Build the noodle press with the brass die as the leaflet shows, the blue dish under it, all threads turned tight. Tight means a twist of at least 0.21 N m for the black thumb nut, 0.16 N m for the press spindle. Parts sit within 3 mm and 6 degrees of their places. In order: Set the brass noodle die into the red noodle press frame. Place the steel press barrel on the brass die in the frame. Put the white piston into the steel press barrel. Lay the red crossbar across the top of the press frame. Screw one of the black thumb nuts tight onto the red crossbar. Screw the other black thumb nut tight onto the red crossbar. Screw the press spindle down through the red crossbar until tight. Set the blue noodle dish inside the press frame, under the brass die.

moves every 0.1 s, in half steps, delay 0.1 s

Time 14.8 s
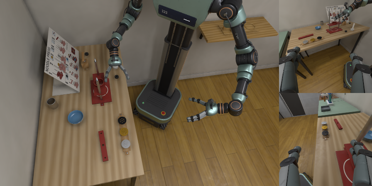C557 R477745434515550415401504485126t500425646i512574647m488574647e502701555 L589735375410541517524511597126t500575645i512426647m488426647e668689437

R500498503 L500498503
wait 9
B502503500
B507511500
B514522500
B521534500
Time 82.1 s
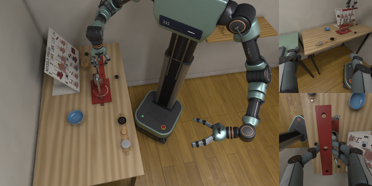C557 R455715438500600500402500480027t500479645i512522647m488522646e463671516 L586724337411541517524511596126t500575645i512426647m488426647e666678398

hold
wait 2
R487498501
R473498498
R463500497499502501500
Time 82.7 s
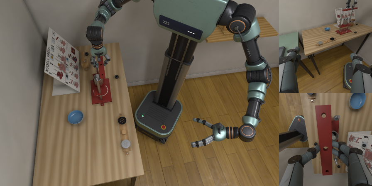C557 R453715438500600500402500480027t500479645i512522647m488522646e462670516 L586724337411541517524511596126t500575645i512426647m488426647e666678398

R462500495
R470500498499500501500
R484498498499500501500
R496502501
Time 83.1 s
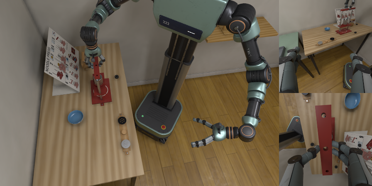C557 R446716437500600499402500481027t500479645i512522647m488522646e460668515 L586725337411541517524511596126t500575645i512426647m488426647e666678398

R500506503
R501510504
R501512501
R501508501
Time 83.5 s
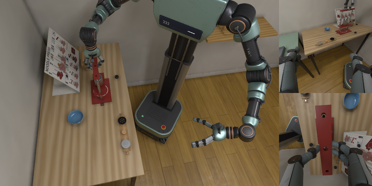C557 R446718437499600499402499481027t500479645i512522647m488522646e460669515 L586724337411541517524511596126t500575645i512426647m488426647e666678398

R501502501
hold
hold
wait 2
R501502501t500515495i500485495m500487496
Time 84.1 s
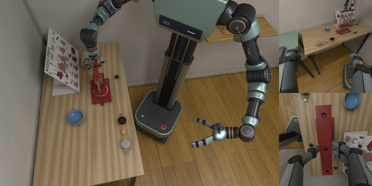C557 R446719437499600499402499481027t500479645i512522647m488522646e462671515 L586724337411541517524511596126t500575645i512426647m488426647e666678398

R501510501
R501518501
R501522504
R501518504
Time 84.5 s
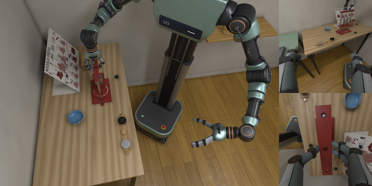C557 R446722437499600499402499481027t500478646i512522647m488522646e464673514 L586725337411541517524511596126t500575645i512426647m488426647e666678398

R501510501
R501504501
R501500501
hold
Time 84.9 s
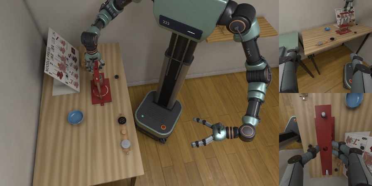C557 R446725437499600499402499481026t500478646i512522647m488522646e465674514 L586724337411541517524511596126t500575645i512426647m488426647e666678398

hold
Rt500508498i500493498m500494498
Rt500499500i500499500m500499500
Rt500498500i500501500m500501500
Rt500497500i500503500m500503500
Rt500497500i500504500m500504500
Rt500493500i500507500m500507500
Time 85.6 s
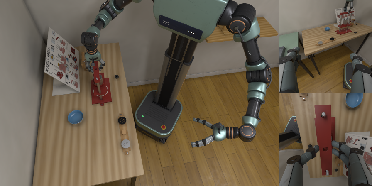C557 R446725437499600499402499481032t500475646i512524647m488524646e465675514 L586725337411541517524511596126t500575645i512426647m488426647e666679398

Ri500505500m500505500
hold
hold
hold
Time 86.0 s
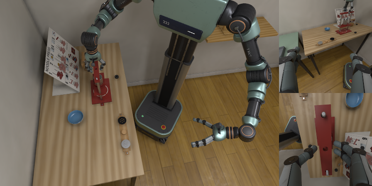C557 R446725437499600499402499481044t500469646i512530647m488530646e465675514 L586725337411541517524511596126t500575645i512426647m488426647e666678398

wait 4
R500486503
R499466504
R486450520504502496500
R467444543513508490500
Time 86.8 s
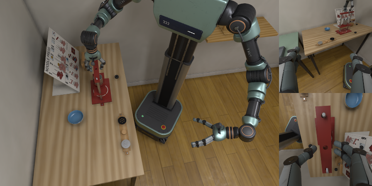C557 R446722437499600499402499481044t500469646i512530647m488530646e463672515 L586725337411541517524511596126t500575645i512426647m488426647e666678398

R448452567520512486500
R437470581521516485500
R434492584521518485500
R434514587521520488500
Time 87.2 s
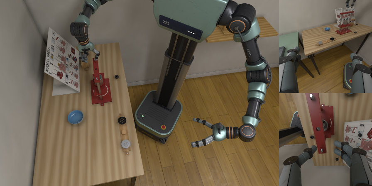C557 R434713451509599512401511491044t500468646i512530647m488530646e448643521 L586724337411541517524511596126t500575645i512426647m488426647e666678398

R442534584520520492500
R447548586517520495500
R457556581513520499500
R461562583511522503500
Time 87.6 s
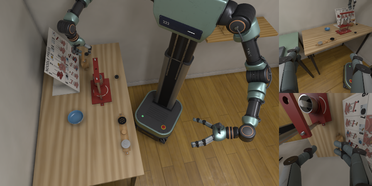C557 R424719466518596522402517506044t500468646i512530647m488530646e448640522 L586724337411541517524511596126t500575645i512426647m488426647e666678398

R466566586508522506500
R472564586504522507500
R475562586501522510500
R479562587500524511500
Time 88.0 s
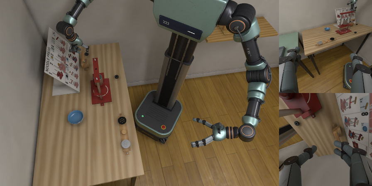C557 R415734486519595524404513524044t500468646i512530647m488530646e449640525 L586724337411541517524511596126t500575645i512426647m488426647e666678398

R482564590496526513500
R483562592494526514500
R486560589491526517500
R489566589488528517500
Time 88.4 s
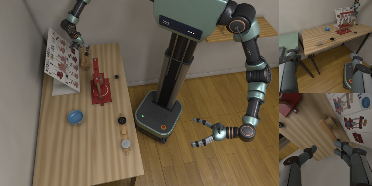C557 R411748504515597518409506541044t500468646i512530647m488530646e451638529 L586724337411541517524511596126t500575645i512426647m488426647e666678398

R489568583486526517500
R492570575486524517500
R492562561487520515500
R494552545487516513500
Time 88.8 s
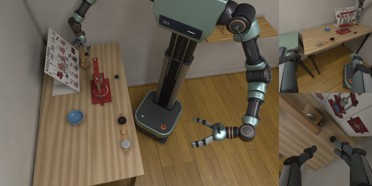C557 R409760519507599508417501555044t500468646i512530647m488530646e457646533 L586724337411541517524511596126t500575645i512426647m488426647e666679398

R497540531490512510500
R498528521496508507500
R500514511499504504500
R501506504499502501500
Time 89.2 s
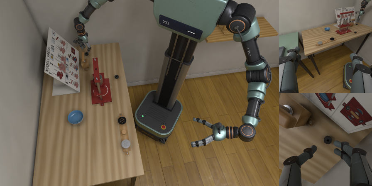C557 R407770526500600501422500563044t500468646i512530647m488530646e464656534 L586724337411541517524511596126t500575645i512426647m488426647e666679398

hold
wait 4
R503498500
hold
hold
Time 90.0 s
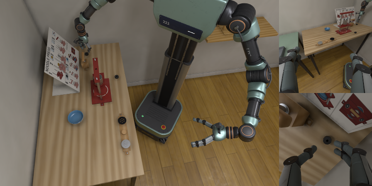C557 R408771526500600500423500564044t500468646i512530647m488530646e464656534 L586724337411541517524511596126t500575645i512426647m488426647e666679398

hold
R497512500
R496528501
R496540501
R496542501499500501500
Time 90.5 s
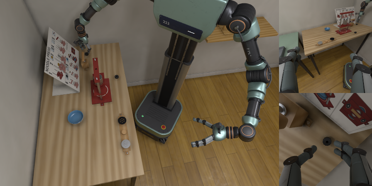C557 R407774526500600500423500564044t500468646i512530647m488530646e465663529 L586724337411541517524511596126t500575645i512426647m488426647e666679398

R499538501
R501532501
R501522501
R501516501
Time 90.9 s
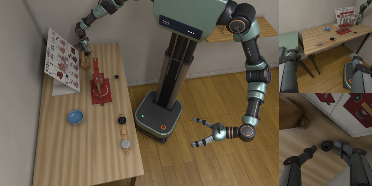C557 R406781526500600499423500564044t500468646i512530647m488530646e465670522 L586724337411541517524511596126t500575645i512426647m488426647e666679398

R501508501
hold
hold
Rt500505500i500495500m500496500
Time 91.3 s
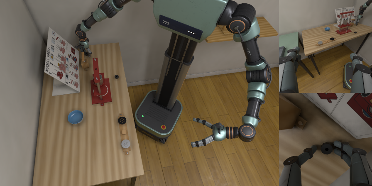C557 R406784526500600499423500564044t500468646i512530647m488530646e465672518 L586724337411541517524511596126t500575645i512426647m488426647e666679398

Rt500506500m500495500
Rt500506500i500495500
Rt500506500i500495500m500496500
Rt500506500i500495500m500496500
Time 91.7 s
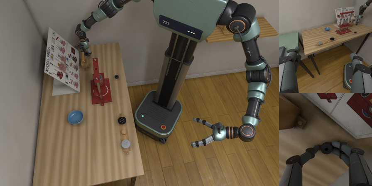C557 R406784526500600500423500564033t500474646i512525647m488525646e465672518 L586724337411541517524511596126t500575645i512426647m488426647e666679398

Rt500506500i500495500m500496500
Rt500506500i500495500m500496500
Rt500506500i500494500m500496501
Rt500502499i500498499m500499500
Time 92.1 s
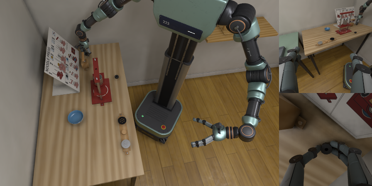C557 R406784526500600500423500564023t500481646i512520647m488522647e465672518 L586724337411541517524511596126t500575645i512426647m488426647e666679398

Rt500509496i500493497m500494498
Rt500517492i500487495m500488495
Rt500522490i500483494m500484494
R501496501i500483494
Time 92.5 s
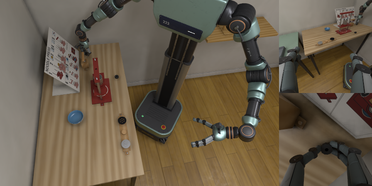C557 R406784526500600500423500564020t500483645i512519646m488521646e465672518 L586724337411541517524511596126t500575645i512426647m488426647e666679398

R500478500500498500500m500484494
R499458499500494500500
R499454493500484500500
R500464489500476500500
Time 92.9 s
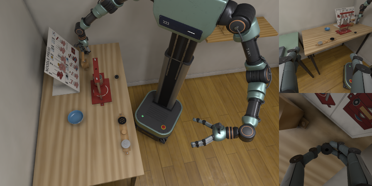C557 R406778525500600500420500559020t500483645i512519646m488520646e465666526 L586724337411541517524511596126t500575645i512426647m488426647e666679398

R497472486501476499500
R496478487501480499500
R499484490500484500500
R500490494500490500500
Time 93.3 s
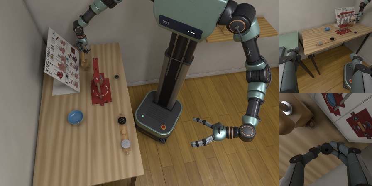C557 R405773523500600501412500547020t500483645i512519646m488520646e464661529 L586724337411541517524511596126t500575645i512426647m488426647e666679398

hold
R501496501
hold
hold
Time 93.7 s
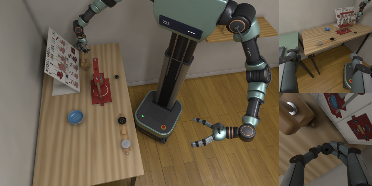C557 R405773523500600501411500545020t500483645i512519646m488520646e464661530 L586724337411541517524511596126t500575645i512426647m488426647e666679398

B499500500
B491501500
B478504500
B462507501
B450509501
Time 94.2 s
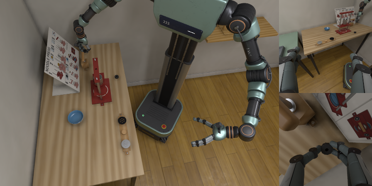C557 R406773524501600501411500545020t500483645i512519646m488520646e466661533 L587725338411542517524511596126t500575645i512426647m488426647e668678401

B443509501
B442510501
B448509501
B459507501
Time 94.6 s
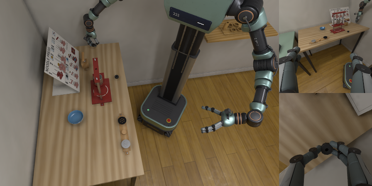C557 R424772546500600500411500545020t500483645i512519646m488520646e484661554 L606724361410541517524512596126t500575645i512426647m488426647e686678423

B472504500
B489502500
hold
hold
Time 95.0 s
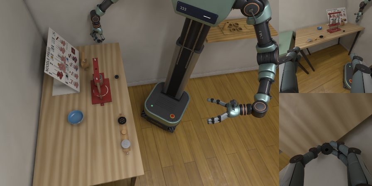C557 R430772553500600500411500545020t500483645i512519646m488520646e488661559 L612724368410541517523512597126t500575645i512426647m488426647e690679429

hold
hold
hold
hold
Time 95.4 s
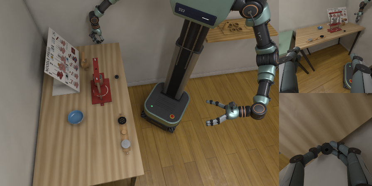C557 R429773551500600501411500545020t500483645i512519646m488520646e488661559 L611725366411541517523511597126t500575645i512426647m488426647e690679429

hold
hold
hold
hold
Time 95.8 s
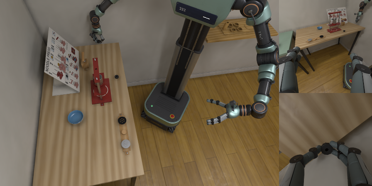C557 R429773552500600501411500545020t500483645i512519646m488520646e488661559 L612724367410541517523511597126t500575645i512426647m488426647e690679429

R501492496500492500500
R499486490500484500500
R496478482501474501500
R493472476503468500500
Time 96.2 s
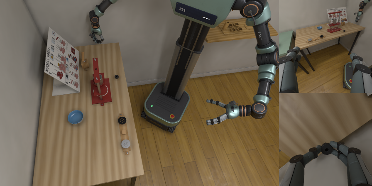C557 R429771550500600501407500538020t500483645i512519646m488520646e487659560 L611724367410541517523511597126t500575645i512426647m488426647e690679429

R492468472501464499500
R492468466501462499500
R494468465501460499500
R494468465500462500500
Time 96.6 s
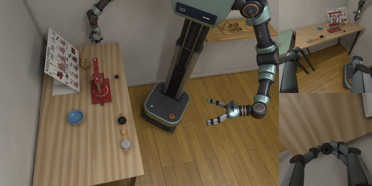C557 R427765544500600503401500513020t500483645i512519646m488520646e484654561 L611724367410541517523511597126t500575645i512426647m488426647e690679429

R494468462500462500500
R494468459501462499500t500519492m500483494
R495466455500462497500
R495464455500462497500
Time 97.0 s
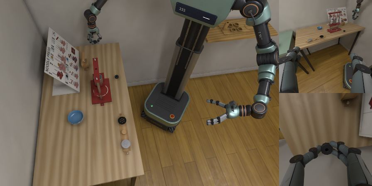C557 R425759535500600503401500485020t500483645i512519646m488520646e481649560 L611724367410541517523511597126t500575645i512426647m488426647e690679429

R498464452500462500500
R498464452500462500500
R498464449501460499500
R498462446500460497500
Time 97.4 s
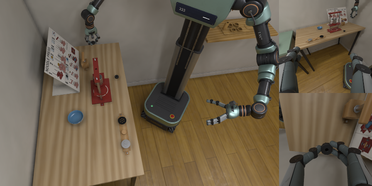C557 R424752525500600504409501458020t500483645i512519646m488520646e478646558 L611724367410541517523511597126t500575645i512426647m488426647e690679429

R501460443499462499500
R502460445499462499500
R504460443500462500500
R505458442500462500500
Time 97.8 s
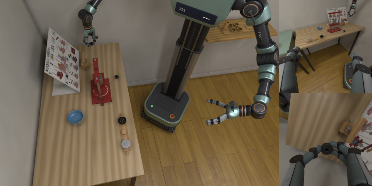C557 R424744513500600504424502435020t500483645i512519646m488520646e476644556 L611724367410541517523511597126t500575645i512426647m488426647e691679429

R507456441500462497500
R505456439500462497500
R507456438499462499500
R508458439499462499500
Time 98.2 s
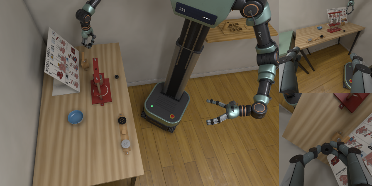C557 R425735501500600504445503416020t500483645i512519646m488520646e475647552 L611724367410541517523511597126t500575645i512426647m488426647e691678429

R511458439500462500500
R511458439500462500500
R512456441499462499500
R514456439500462497500
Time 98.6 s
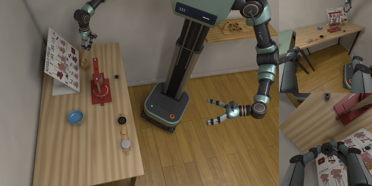C557 R427727488499600504470503405020t500483645i512519646m488520646e475654547 L611724367410541517523511597126t500575645i512426647m488426647e691678429

R515458441499460499500
R515462441499462499500
R514464445500462500500
R515466447500462500500
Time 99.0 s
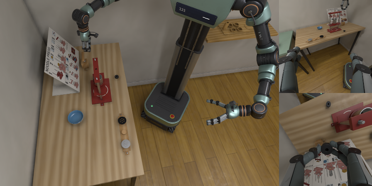C557 R429719475500600503497503400020t500483645i512519646m488520646e476662537 L611724367411541517523511597126t500575645i512426647m488426647e691678429

R516468448499462499500
R516470451499462499500
R516474454499462499500
R516478456499460499500
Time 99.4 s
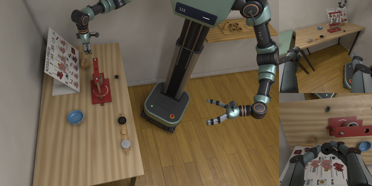C557 R432713466500600503521503402020t500483645i512519646m488520646e477666529 L611724367410541517523511597126t500575645i512426647m488426647e691678429

R515486461499462499500
R513492465499462501500
R515496469499462501500
R515502475497462500500
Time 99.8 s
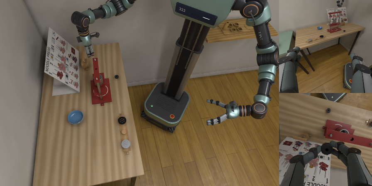C557 R435710456500600502551502414020t500483645i512519646m488520646e479671518 L611725367410541517523511597126t500575645i512426647m488426647e691678429

R512508480499464499500
R512514486499468499500
R509516492500474500500
R506516497499478501500
